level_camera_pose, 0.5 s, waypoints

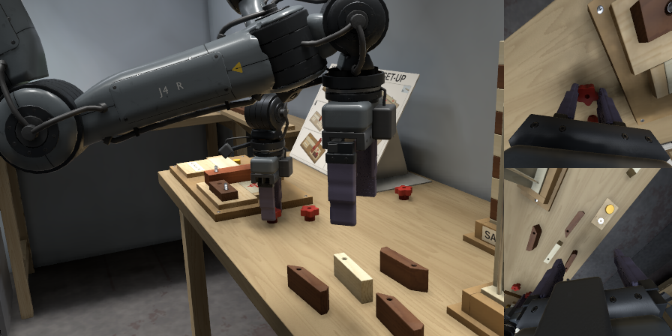R 110 223 636, 0 100 0, -41 0 -91, 94. L 17 397 1094, 0 100 0, 32 0 95, 36. Base. Camera 1222, -2 27 96, 100 6 0
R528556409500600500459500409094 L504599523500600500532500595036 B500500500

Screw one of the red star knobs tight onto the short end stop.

L503590525500600500523499597026
